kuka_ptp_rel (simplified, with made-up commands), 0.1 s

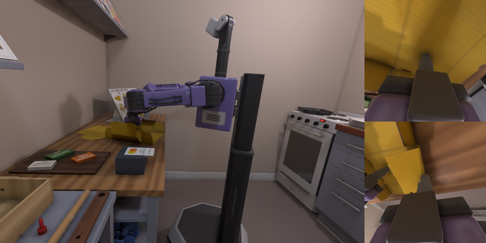R joints 90 41 85 88 -53 -90 66, 549 -140 90, -2 24 -97, 10 -97 -24, 0. L joints 81 22 85 81 -68 -97 20, 536 57 15, 1 0 -100, -93 -36 -1, 0. Torso joints 689. Base. Camera -33 971 377, 26 -94 -23, -96 -28 7

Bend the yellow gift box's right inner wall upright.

R: PTP_REL {A1 -0.07, A2 -1.53, A3 -0.10, A4 -0.34, A5 -0.40, A6 0.50, A7 0.97}
R: GRIP(0.1)
L: PTP_REL {A1 -0.06, A2 -0.06, A3 -0.03, A4 -0.04, A5 -0.09, A6 0.06, A7 0.00}
L: GRIP(0.4)
